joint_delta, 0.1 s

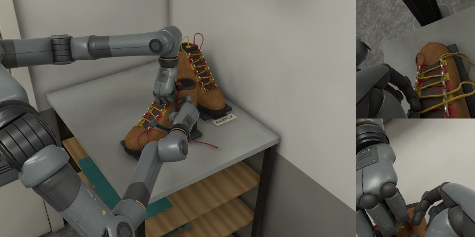R joints 14 33 -36 100 15 1 73, 621 -35 172, 31 89 -33, 86 -12 50, 4, tips 17 32 108, 25 60 109, 6 44 75, -13 40 67. L joints 71 23 -51 75 79 -99 -99, 622 5 181, 47 9 -88, 81 36 47, 0, tips 17 -38 107, 24 -52 109, 6 -44 66, -13 -42 59. Torso joints 664. Base. Camera -100 -944 951, 51 64 -58, 78 -62 0

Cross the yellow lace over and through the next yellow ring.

R517478493492497489494501t500500500i500500500m500499499r500500500 L501499499500500500501501t502494498i500506496m500500499r500499499 B500500500
